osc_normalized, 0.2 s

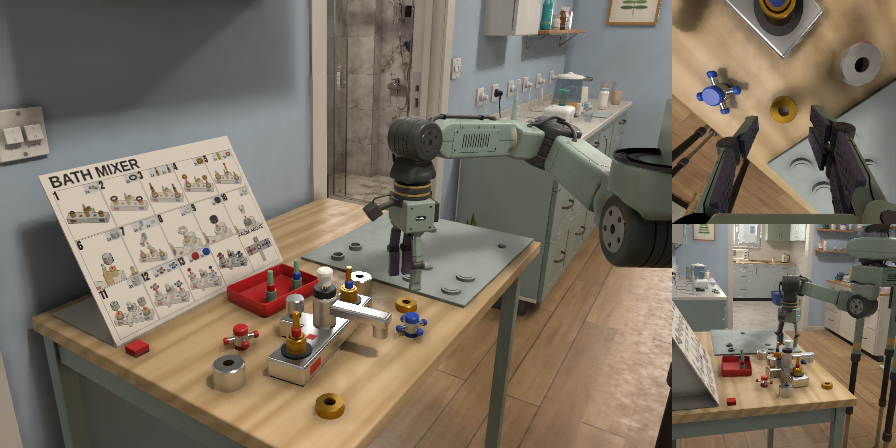R 589 -31 71, 0 0 -100, 61 -79 0, 57. Base. Camera 366 866 495, 35 -87 -34, -93 -38 0

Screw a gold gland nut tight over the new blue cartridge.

[-0.004, -0.002, -0.031, 0.000, 0.000, 0.000, 0.05, 0.000, 0.000, 0.000]
